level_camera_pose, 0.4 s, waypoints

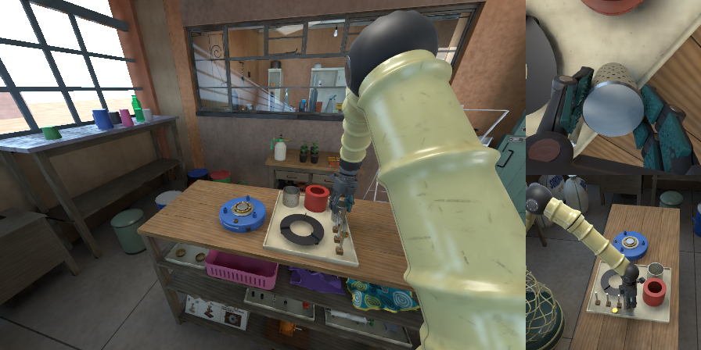R 354 491 667, 1 100 1, 99 -1 14, 57. Camera 1434, 0 44 90, 100 0 0
R589623417501600501599499514057

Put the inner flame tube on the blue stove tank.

R589620417501600501599499514047
